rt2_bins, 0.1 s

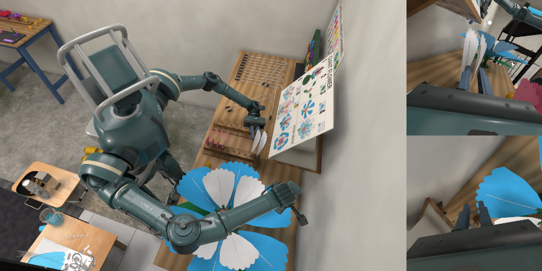R 645 -57 1044, 27 38 -89, -47 -75 -46, 20. L 493 290 921, 20 -98 -1, -97 -20 14, 17. Base. Camera 453 -434 1877, -19 56 -81, 96 28 -3

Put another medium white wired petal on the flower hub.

0 128 128 128 128 128 128 208 129 125 129 129 129 128 254 128 128 128
